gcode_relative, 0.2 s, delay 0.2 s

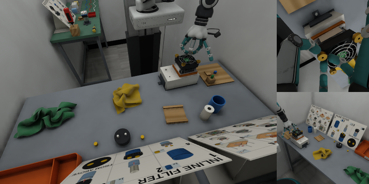R 421 156 147, 22 -20 -96, 19 -95 24, 24, tips 0 -21 133, 109 -36 132, 13 14 132, -10 17 132, -112 -36 130. Base. Camera 979 -234 578, -64 9 -76, 20 98 -6

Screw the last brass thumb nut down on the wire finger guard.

G91 G1 X0.7 Y-0.6 Z-0.2 A0.0 B0.0 C0.0 S17.5
M100 (thumb) 0.0 2.4 -1.7
M100 (middle) -1.0 -1.1 -2.1
M100 (ring) 1.9 -1.1 -1.7
